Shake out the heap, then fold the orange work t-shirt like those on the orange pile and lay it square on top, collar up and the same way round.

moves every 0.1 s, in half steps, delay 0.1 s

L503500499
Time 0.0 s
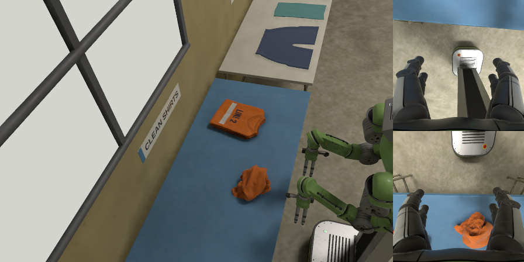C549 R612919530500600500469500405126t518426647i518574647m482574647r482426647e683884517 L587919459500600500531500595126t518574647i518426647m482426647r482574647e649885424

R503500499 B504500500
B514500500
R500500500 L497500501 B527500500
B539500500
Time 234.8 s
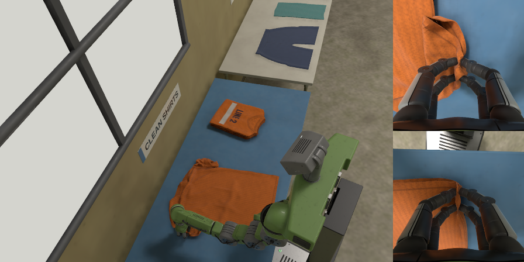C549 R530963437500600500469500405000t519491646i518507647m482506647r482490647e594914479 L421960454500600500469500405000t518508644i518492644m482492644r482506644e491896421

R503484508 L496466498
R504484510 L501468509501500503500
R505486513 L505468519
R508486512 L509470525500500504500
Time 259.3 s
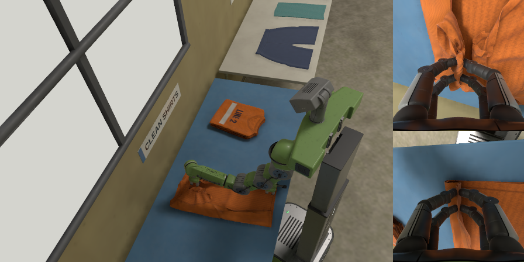C549 R557959516511594533471534411000t519492645i518508644m482509644r482492644e610904543 L441954535501596529469527409000t518509643i518492643m482492643r482509643e513902492

R498510484507500499500e482490482 L494522467506500500500r500462473e498502488
R499512482507500499500e482488480 L494524467504500500500e499504482
R497512481507500499500e479492478 L494522467504500500500
R498510484507500499500e481494479 L493520469504500500500
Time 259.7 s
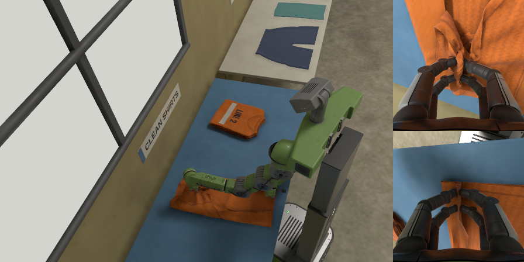C549 R555962512513592538471540413000t519492645i518508644m482509644r482492644e606902539 L439959528502595533470531410000t518509643i518492643m482492643r482508643e512903488

R499506491 L497512481504500500500
L500502494
R504500502500498500500
R504498502
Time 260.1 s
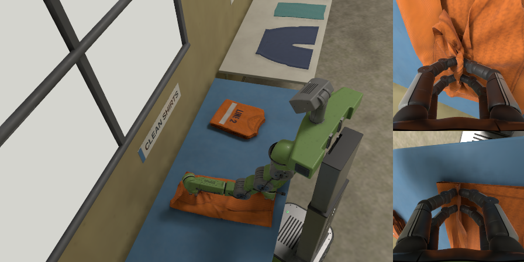C549 R555963511513591540472542414000t519492645i518508644m482509644r482492644e605902537 L438961525502594534470533411000t518509643i518492643m482492643r482508643e512903486

R504498502500500500500
hold
hold
hold
L504498502
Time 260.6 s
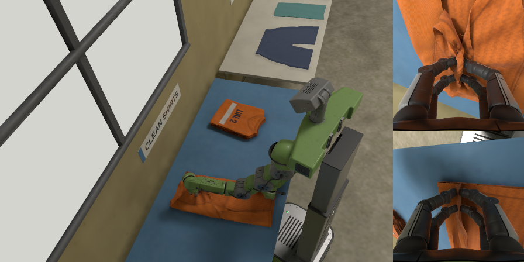C549 R555962511513591540472542414000t519492645i518508644m482509644r482492644e605902537 L438961525502594534470533411000t518509643i518492643m482492643r482508643e512903486

hold
hold
hold
Rt500525484i500466477m500466477r500535476 Lt500475485i500536475m500535475r500465476
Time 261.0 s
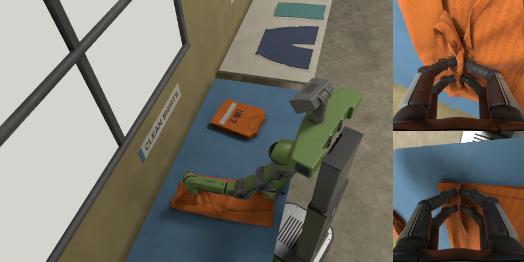C549 R555962511513591540472542414000t519491645i518508644m482509644r482492645e605902537 L438961525502594534470533411001t518509644i518492644m482492644r482509643e512903486

Rt500521488i500471482m500470483r500530482 Lt500477486i500534477m500534477r500467478
Rt500519490i500473485m500473485r500527484 Lt500479488i500531480m500531480r500469481
Rt500510495i500485493m500485493r500516492 Lt500489496i500517492m500517492r500483493
Rt500497500i500502500m500501500r500498500 Lt500505501i500496501m500496501r500503501
Rt500493501i500509502m500507502r500492501 Lt500510503i500488503m500489503r500511503
Rt500492502i500510503m500509503r500491502 Lt500511503i500487503m500487503r500512503
Rm500508502r500492502 Lm500490502
Rt500498501i500503501m500503501r500497501 Lt500502501i500496501m500496501r500504501
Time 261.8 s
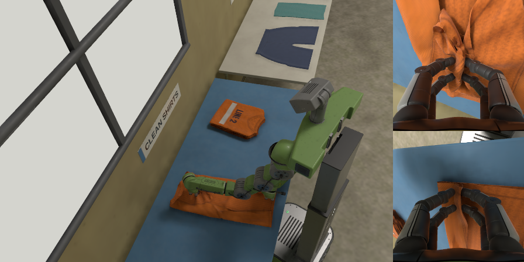C549 R555963511513591540472542414015t519484647i518515646m482515647r482485646e605902537 L438961525502594534470533411020t518518647i518482646m482482647r482518646e512903486

Lm500500499r500501500
Rt500498500i500502500m500502500r500498500 Lt501504500i500497500m500497500r500503500
Lt501506500
Lt501506499
hold
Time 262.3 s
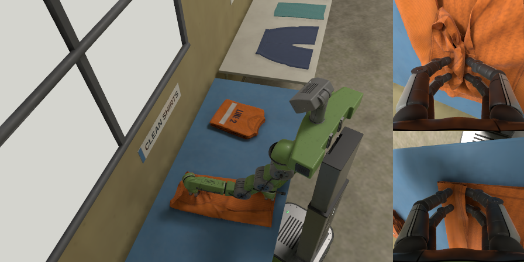C549 R555963511513591540472542414021t519481647i518518647m482519647r482482647e605902537 L438961525502594534470533411029t519523647i518478647m482478647r482522647e512903486

R502498496497500501500 L502498494497500501500
R499496487495500502500 L498496484495500502500
R497494481492500503500 L494496478494500504500t499499500i500505499m500505499r500495499
R496494479490500504500 L495496476493500506500t499494499i500511497m500510497r500490497
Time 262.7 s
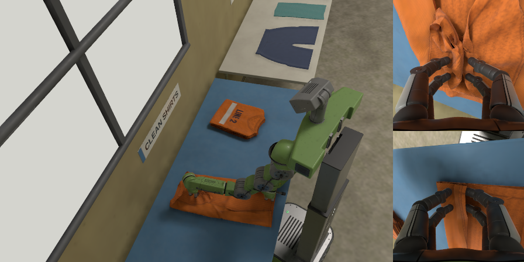C549 R555962509512592538472540413022t519481647i518519647m482519647r482481647e605902537 L438960523501595532469531410031t519525646i518477647m482477647r482522647e512903486

R496494479488500504500 L495496474493500506500t499490497i500516494m500516494r500484494
R496494479488500504500 L495494474494498504500t500491498m500513496r500487496
R496496483492500503500 L495496481496498505500t500496500i500505499m500505499r500495499
Lt500500501i500499502m500499502r500501502
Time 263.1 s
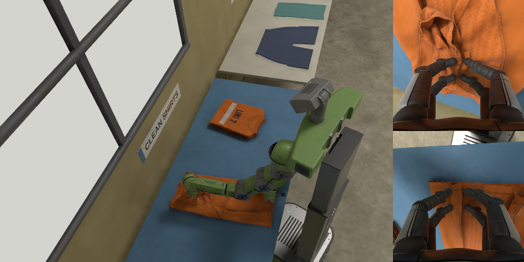C549 R553961505510595530471532410022t519481647i518519647m482519647r482481647e605903537 L436960518497596528469526408007t518515644i518492642m482492642r482508642e513904485

Li500497503m500497502r500503502
R501496503497500501500t500498500i500503500m500502500r500497500 L503494499497500501500t500501501i500497502m500497502r500503502
R500484506485500505500t500497500i500504500m500503500 L500480489495500507500t500503501i500495502m500494502r500506502
R495470511475500507500t500498500i500502500m500502500r500498500 L499466482494498510500t500504501i500492502m500492502r500508502
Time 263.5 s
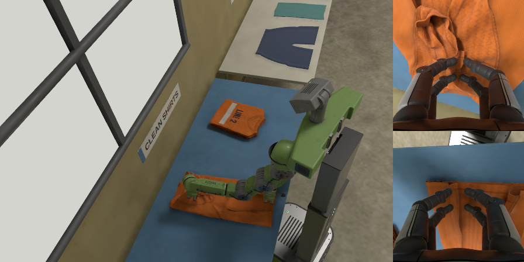C549 R553961504509596528470529409024t519480647i518520647m482520647r482480647e606904539 L435959517496596527469524408011t518516645i518489645m482489644r482510644e514904485

R495464513472500510500t500495500i500505500m500505500r500495500 L499460480495498513500t500510501i500485502m500485502r500515502
R493464517474500511500t500498500i500502500m500502500r500498500 L498460480492498514500t500503501i500492501m500493501r500508501
R486464533483500510500t500494500i500506500m500506500r500494500 L495458476491498511500t500506501i500491501m500491501r500510501
R476464548492500510500t500499500i500502500m500502500r500498500 L495458476492498510500t500502500i500496500m500496500r500504500
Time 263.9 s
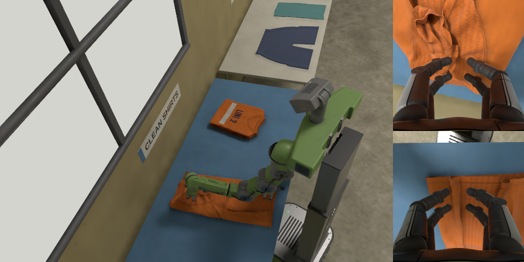C549 R551953507502600508469508405032t519476647i518524647m482524647r482476647e612905546 L434951512486597521468516407029t518523646i518478647m482478646r482522646e517906484

R472466553496500509500t500494500i500506500m500506500r500494500 L493458475492500508500t500508500i500491500m500491500r500509500
R472466553496500509500t500498500i500502500m500502500r500498500 L495458476491498507500t500502500i500497500m500498500r500502500e496502500
R473464556496500509500t500494500i500506500m500507500r500493500e508490512 L495454476490498509500t500506500i500493500m500494500r500506500e495500502
R477468551496500509500r500495500e507488509 L496458479491498507500t500504500m500496500r500504500e496498500
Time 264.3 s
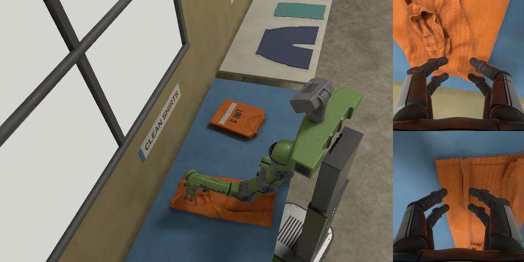C549 R544946518495600504469502405041t519471647i518528647m482528647r482472647e614904549 L432942507480597515468508405041t518528647i518471647m482471647r482529647e517906483

R487480531 L499472487e496496500
L502492494497500501500e497498501
Le499498502
L502500501m500499500
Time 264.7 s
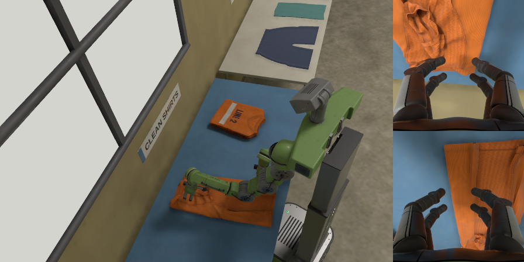C549 R541942524492600502469500405049t519468647i518532647m482533647r482467647e615903550 L431938504477597512469504405049t518533647i518467647m482468647r482532647e516905483

hold
hold
hold
L504496502
hold
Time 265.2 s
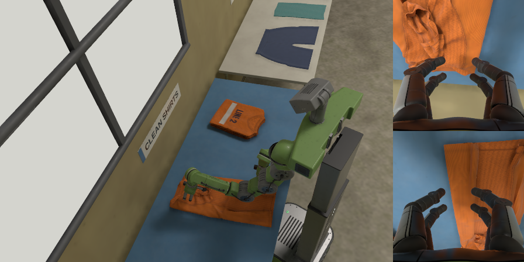C549 R541942524492600503469500405049t519468647i518532647m482533647r482467647e615903550 L431938504477597512469504405049t518533647i518467647m482467647r482532647e516905484

hold
R497498501502498501500
R476494516504486502500
R453488530504472502500
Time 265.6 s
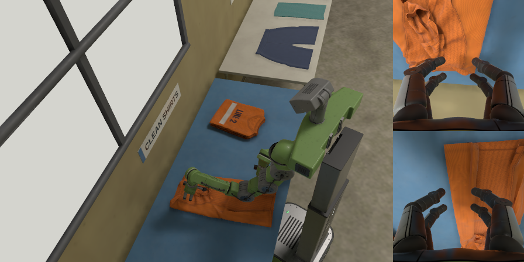C549 R540942524492600503471501404049t519468647i518532647m482533647r482467647e613902549 L431938504477597512469504405050t518533647i518467647m482467647r482532647e516905484

R441486538504466502500
R439484538506464502500
R441484538507466505500
R441484538507466505500
